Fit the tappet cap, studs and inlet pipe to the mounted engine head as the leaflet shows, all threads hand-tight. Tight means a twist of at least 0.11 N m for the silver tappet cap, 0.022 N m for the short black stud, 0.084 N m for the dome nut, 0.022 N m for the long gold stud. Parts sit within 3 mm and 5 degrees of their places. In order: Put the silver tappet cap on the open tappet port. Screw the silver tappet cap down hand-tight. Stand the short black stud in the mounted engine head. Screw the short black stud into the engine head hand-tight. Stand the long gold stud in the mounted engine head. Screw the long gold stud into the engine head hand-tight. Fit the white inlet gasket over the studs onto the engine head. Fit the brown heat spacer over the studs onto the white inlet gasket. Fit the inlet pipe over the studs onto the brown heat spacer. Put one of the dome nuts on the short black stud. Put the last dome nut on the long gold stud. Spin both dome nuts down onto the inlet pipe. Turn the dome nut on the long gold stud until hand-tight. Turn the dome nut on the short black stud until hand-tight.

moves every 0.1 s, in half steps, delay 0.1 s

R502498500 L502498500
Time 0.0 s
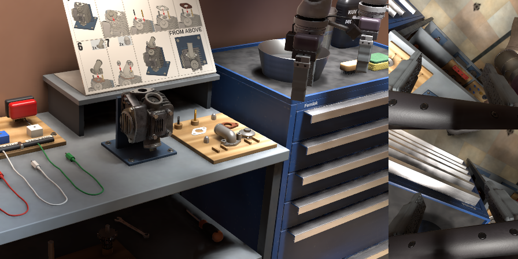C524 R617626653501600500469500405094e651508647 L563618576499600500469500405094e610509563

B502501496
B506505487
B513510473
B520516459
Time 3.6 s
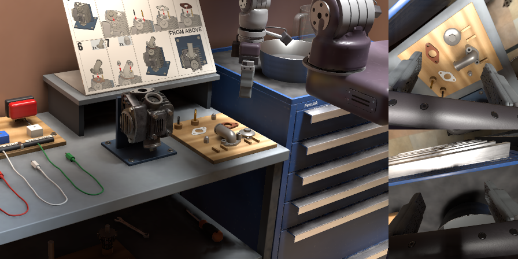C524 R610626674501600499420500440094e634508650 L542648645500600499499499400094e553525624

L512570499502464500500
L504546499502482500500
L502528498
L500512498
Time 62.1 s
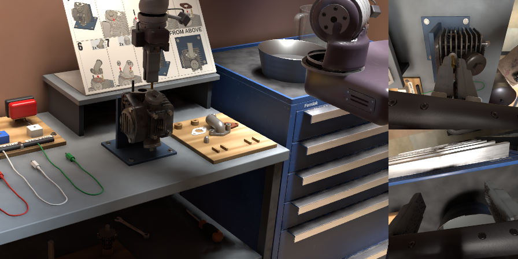C524 R610626674501600499420500440094e634508650 L482631618499600500543500410009e530527595

L521498514
L503498514
L487498505
L476498495
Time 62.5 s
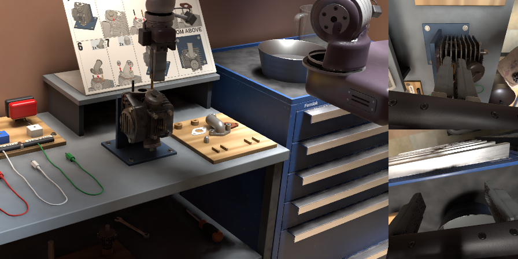C524 R610626674501600499420500440094e634508650 L483631620500600500543500410009e530527597

L469498490
L469498489
L482498485
L499498486
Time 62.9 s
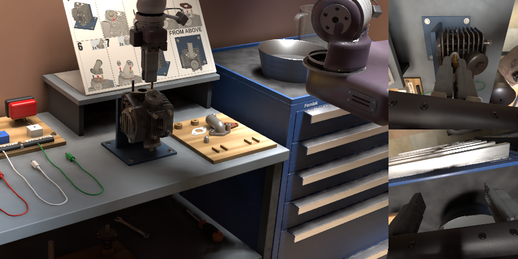C524 R610626674501600499420500440094e634508650 L478631617500600500543500410009e527529595

L517498494
L528498504
L535498509
L533498511
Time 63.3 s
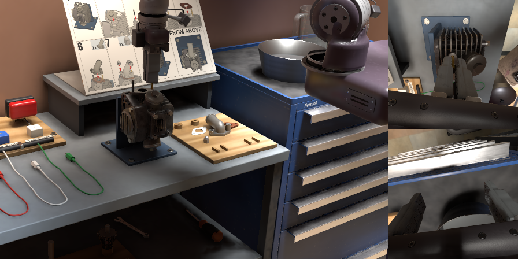C524 R610626674501600499420500440094e634508650 L482631618499600500543500410009e529527595

L521498514
L505498513
L487498505
L476498493
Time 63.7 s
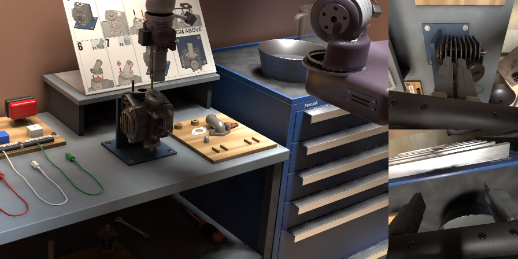C524 R610626674501600499420500440094e634508650 L483631620500600500543500410010e530527597

L463500482
L457500475
L471500480
L490498492
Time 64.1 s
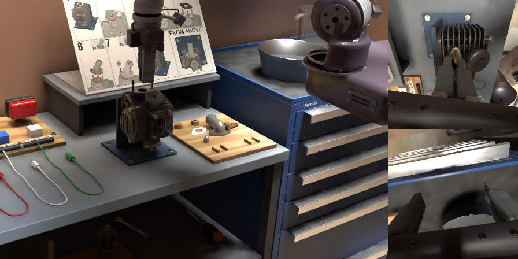C524 R610626674501600499420500440094e634508650 L476631616500600500543500410009e526529595

hold
hold
hold
hold
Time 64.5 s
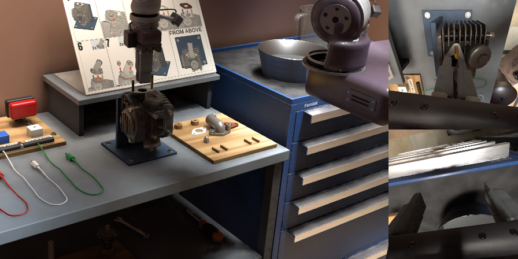C524 R610626674501600499420500440094e634508650 L476631616500600500543500410009e526529595

L512500497
L522500499
L530498504
L531496510
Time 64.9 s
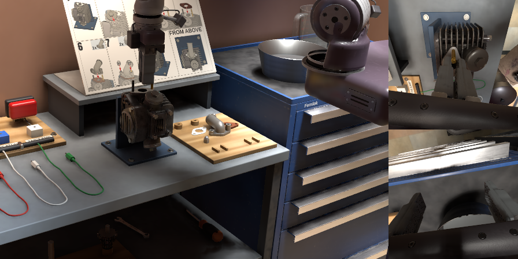C524 R610626674501600499420500440094e634508650 L478631616499600500543500410009e527528595

L539498512
L538498512
L521498514
L505498513
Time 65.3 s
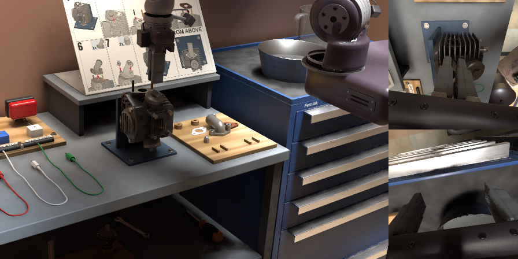C524 R610626674501600499420500440094e634508650 L484631619499600500543500410009e530526596

L487498505
L476500493
L469500489
L467498489
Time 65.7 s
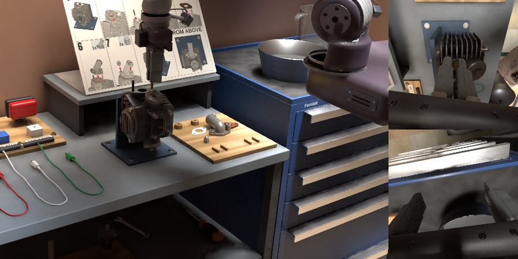C524 R610626674501600499420500440094e634508650 L481631618500600500543499410010e528528596

L472498486
L476498485
L485498489
hold
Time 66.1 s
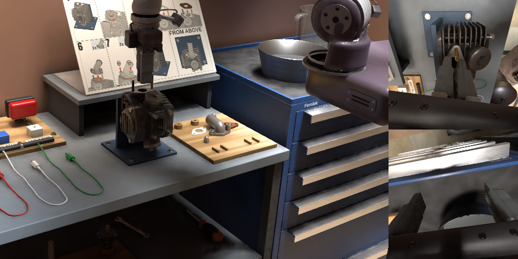C524 R610626674501600499420500440094e634508650 L476631616500600500543500410009e525530595

hold
hold
L504498499
hold
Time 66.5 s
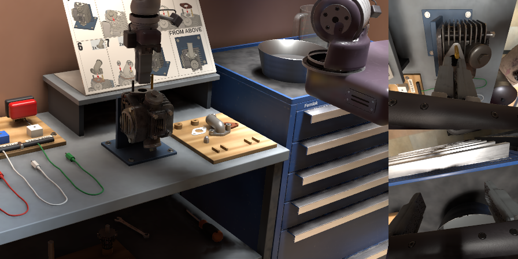C524 R610626674501600499420500440094e634508650 L476631616500600500543500410009e525530595

L508498498
L518498500
L529498502
L532498507
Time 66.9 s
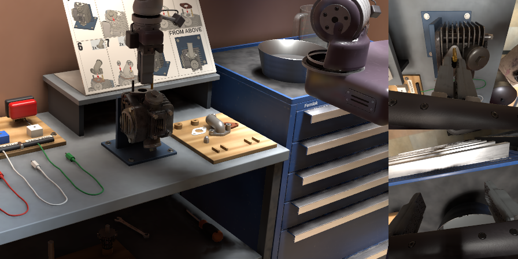C524 R610626674501600499420500440094e634508650 L478631616499600500543500410009e527528595

L537498510
L539498512
L532496513
L516498515
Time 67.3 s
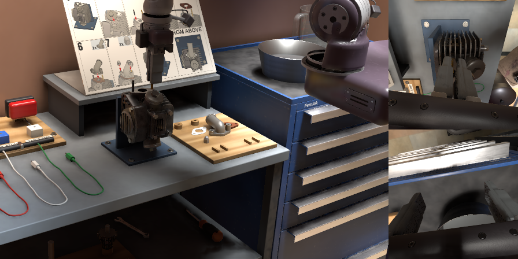C524 R610626674501600499420500440094e634508650 L484631619499600500543500410009e530526596

L496498509
L481500498
L471498490
L467498489
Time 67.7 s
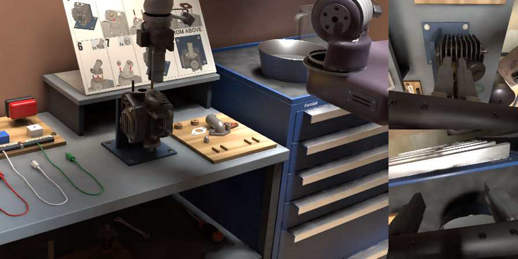C524 R610626674501600499420500440094e634508650 L482631619500600500543499410009e528528597

L475498487
L488498484
L506498489
L522498499
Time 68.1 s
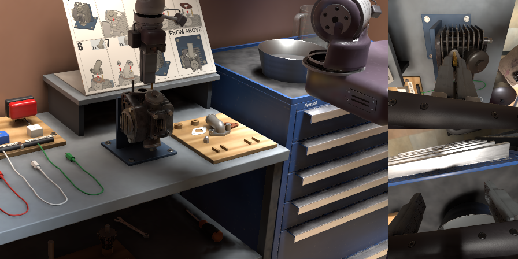C524 R610626674501600499420500440094e634508650 L479631616500600500543500410009e527528595

L532498507
L537498510
Re498500500 L529498512e516502507
L513498513
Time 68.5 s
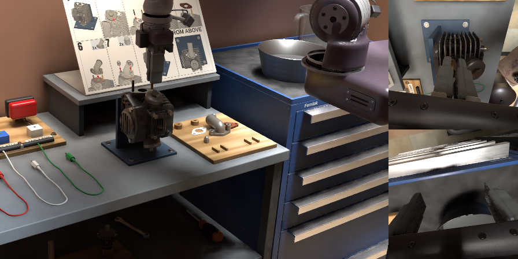C524 R610626674501600499420500440094e634508650 L484631619499600500543501410009e530527596

L496498511
L482498500
L474498492
L467498489
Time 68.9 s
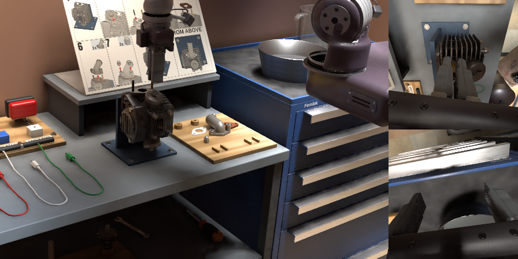C524 R610626674501600499420500440094e634508650 L482631619500600500543499410009e529529596

L468498487
L472498484
L482498485
L494498491
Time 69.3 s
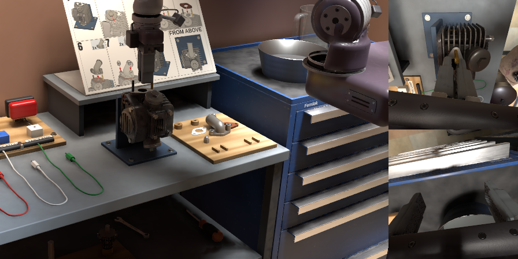C524 R610626674501600499420500440094e634508650 L476631616500600500543500410009e526530595

L501498496
hold
hold
hold
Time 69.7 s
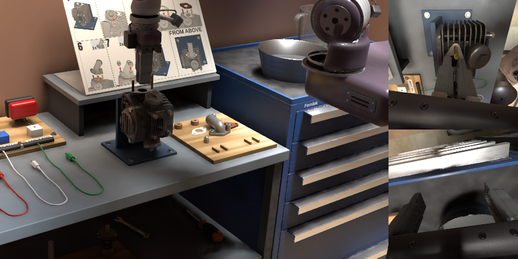C524 R610626674501600499420500440094e634508650 L476631616500600500543500410009e526530595

L518498508
L532498515
L530496514
L518496506500500500491
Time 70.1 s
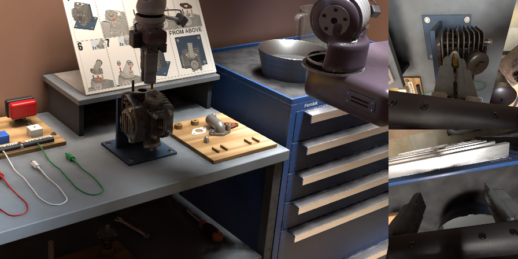C524 R610626674501600499420500440094e634508650 L480631618500600500543500410009e529529596

L507496503
hold
hold
L502500502500508500500
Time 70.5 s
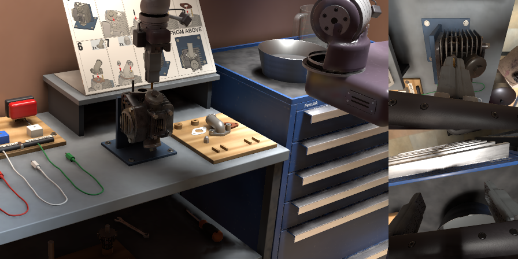C524 R610626674501600499420500440094e634508650 L481631618500600500543500410004e529528596

L502500502500548500500
L502500502500592498500
L502500500500616498500
L502500500500624500500
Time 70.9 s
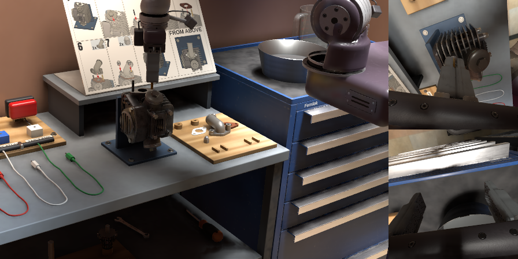C524 R610626674501600499420500440094e634508650 L481631618500600500490500400004e529528596

L502500500500622500500
L502500502500622500500
L502500502500622498500
L502500500500620500500
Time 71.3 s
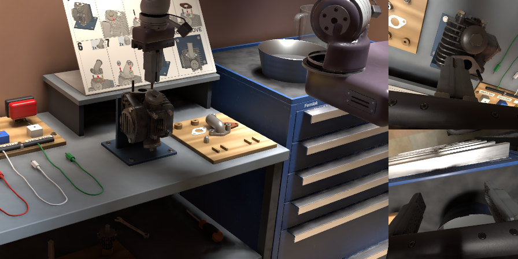C524 R610626674501600499420500440094e634508650 L481631618500600500416500445004e529528596

L502500500500618500500
L504500499502622500500
L502500498502622500500
L502500498500612500500
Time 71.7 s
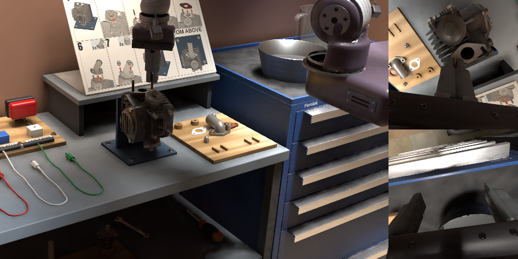C524 R610626674501600499420500440094e634508650 L481631618500600501404500528004e529528596

L502498498500572500500
L500498500500528500500
L500498500500506500500
hold
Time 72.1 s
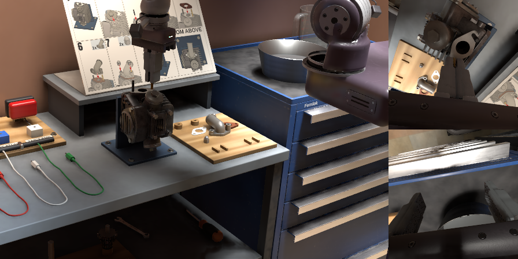C524 R610626674501600499420500440094e634508650 L481631618500600500418500557004e529528596

hold
L500498498500500500512
hold
hold
hold
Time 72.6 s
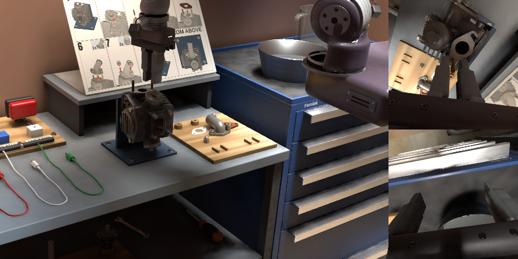C524 R610626674501600499420500440094e634508650 L481631618500600500418500557016e528528596

L504496499
L504482499
L504466501
L512454508
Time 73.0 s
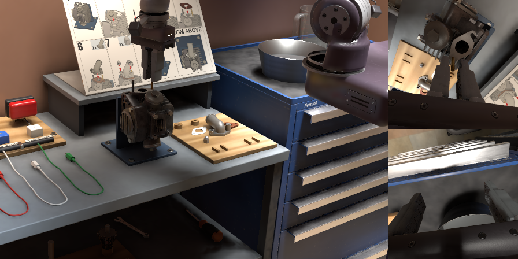C524 R610626674501600499420500440094e634508650 L481628618500600500418500557016e530526595

L522452518500502500505
L540472534500506500500
L559500552500508500507
L572534564500510500500
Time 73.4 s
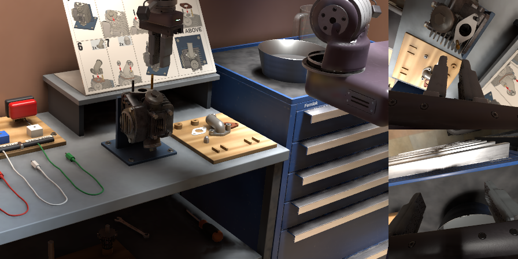C524 R610626674501600499420500440094e634508650 L488623625500600500420499560028e536522598

L574558567500512500506
L572576564500514498500
L569588560502514498506
L558596551502512500500
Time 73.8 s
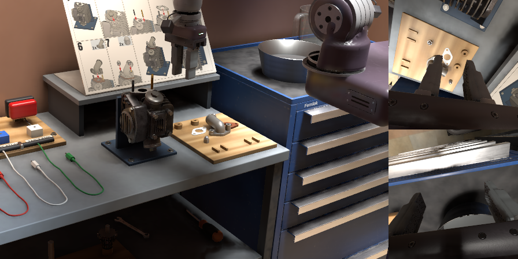C524 R610626674501600499420500440094e634508650 L503638639500600499426501567040e538529608

L548600542502512502500
L535596529502510500500
L522582516502506500500
L509558504
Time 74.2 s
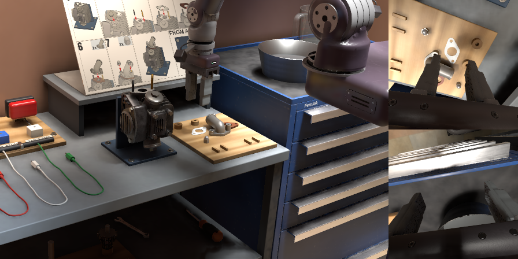C524 R610626674501600499420500440094e634508650 L511657646500600499430501572040e537541618

L504536499502502502503
L502516500
hold
hold
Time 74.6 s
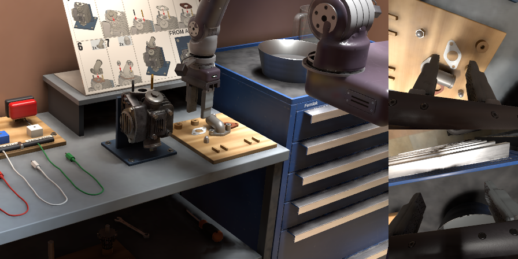C524 R610626674501600499420500440094e634508650 L511662646500600500431500572043e536545619

hold
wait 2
L504502501500534500504
Re498500500 L507508505500566498506e505514503
L507518505500562498500
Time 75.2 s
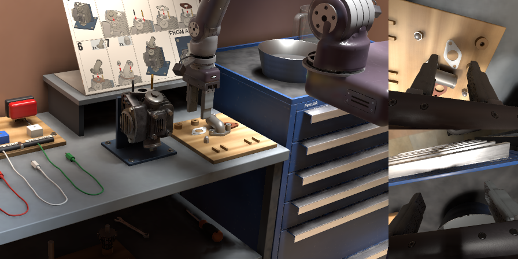C524 R610626674501600499420500440094e634508650 L512663647500600500449500586049e536546619

L505530503500542500500
L504542499500522500500
L502546500
L502538498
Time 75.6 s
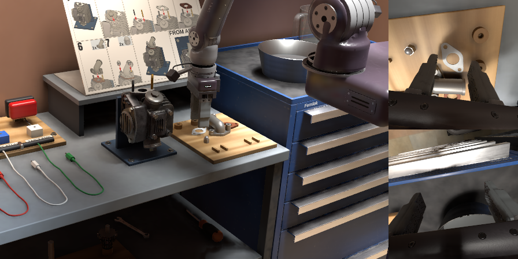C524 R610626674501600499420500440094e634508650 L512671647501600499468501595049e535553621

L502524498
L502510498
L500504500
hold
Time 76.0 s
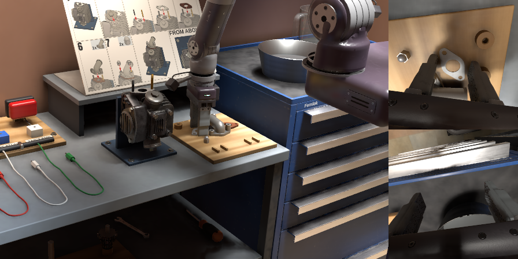C524 R610626674501600499420500440094e634508650 L512675647500600500467500595049e534556622

L502502500500500500481
hold
L502502498
hold
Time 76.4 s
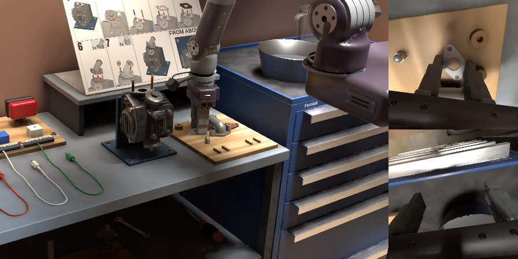C524 R610626674501600499420500440094e634508650 L512675647500600500468500595035e534556622

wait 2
L499500496
L497496495
L497482497
L500462498
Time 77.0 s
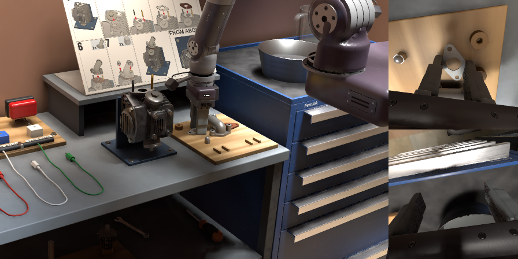C524 R610626674501600499420500440094e634508650 L511674647501600500467500595035e534555621

L499434496
L498410492500502500500
L491390488
L482378482498502500500
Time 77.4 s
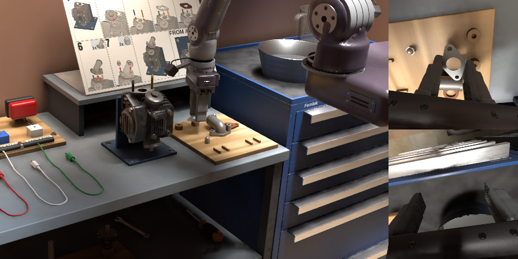C524 R610626674501600499420500440094e634508650 L511660646500600501468499595035e537541617

L471376472498504498500
L461382464498504498500
L449390454498504498500
L440402444498504500500
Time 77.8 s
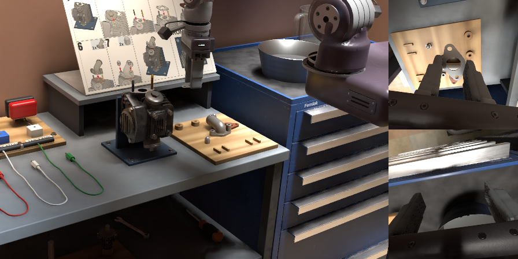C524 R610626674501600499420500440094e634508650 L504635640500600500470500596035e540526606

L430418434500504500500
L420432426
L413454421498502500500
L415480423498504500500
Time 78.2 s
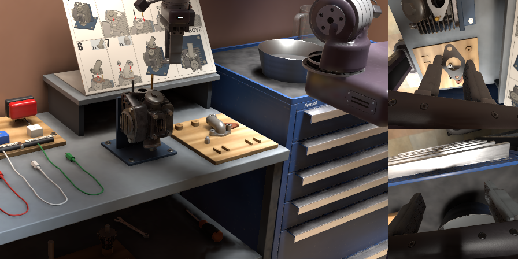C524 R610626674501600499420500440094e634508650 L488619627500600501473499596035e536521596

L433508437
L453528455
L476532477
L494526491
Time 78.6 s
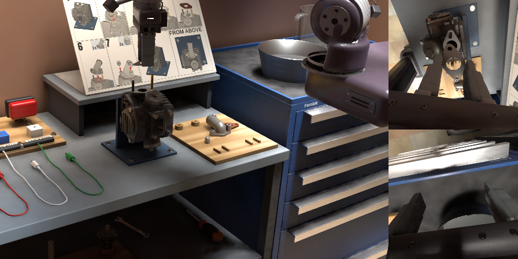C524 R610626674501600499420500440094e634508650 L475621615501600500474500597035e528526593

L504514499
L504504499
hold
hold
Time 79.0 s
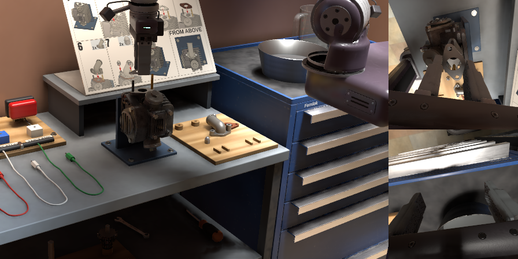C524 R610626674501600499420500440094e634508650 L475624615500600500474500597035e528527593

L502488500
L504480499500504500500
L509484502500520500500
L511498502500532500500
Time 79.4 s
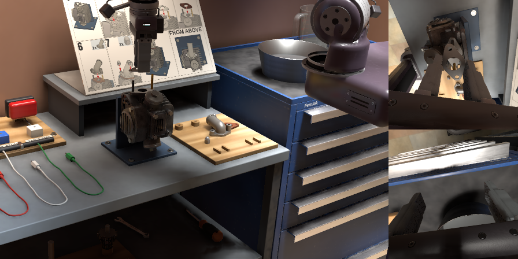C524 R610626674501600499420500440094e634508650 L475622615500600500480500598035e529525593

L509510502500524500500
L506514501500510500500
L504508499
hold
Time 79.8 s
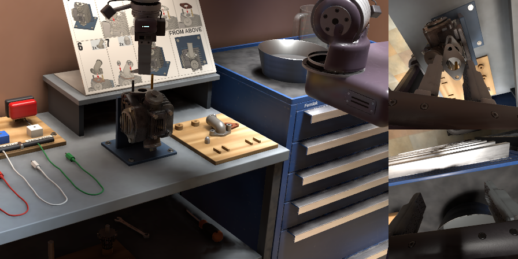C524 R610626674501600499420500440094e634508650 L476625615500600500491500600035e528526594

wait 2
L502498500
hold
L502504500500498500500
L504508499
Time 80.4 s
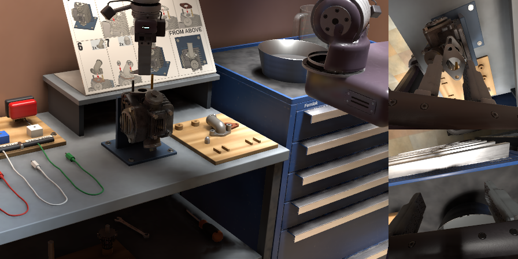C524 R610626674501600499420500440094e634508650 L476625615500600500491500600035e528526594

L504508499500498500500
L504506499
L502506500
L502506500
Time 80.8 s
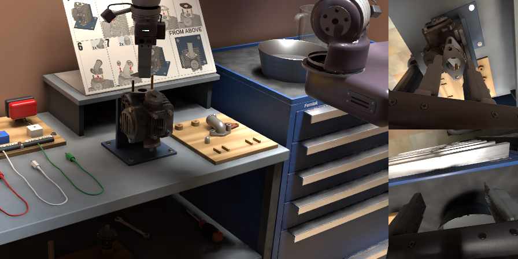C524 R610626674501600499420500440094e634508650 L476627615500600500489500599035e527527594

L502504500
L502504500
hold
hold
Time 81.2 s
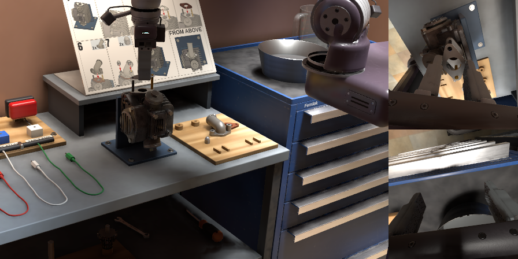C524 R610626674501600499420500440094e634508650 L476628615500600500489500599035e527528594

hold
L504500499
L504504499
L502508500
L502508500
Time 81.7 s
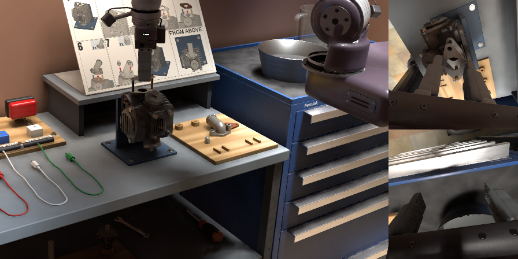C524 R610626674501600499420500440094e634508650 L477629615500600500489500599035e527529594

L502512500
L502516500
L502518500
L502516500
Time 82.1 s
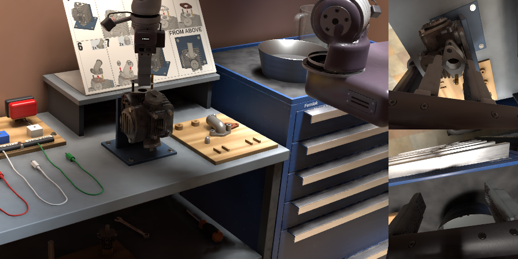C524 R610626674501600499420500440094e634508650 L476632615500600500489501599035e525531595

L504510499
L504504499
hold
L504502499
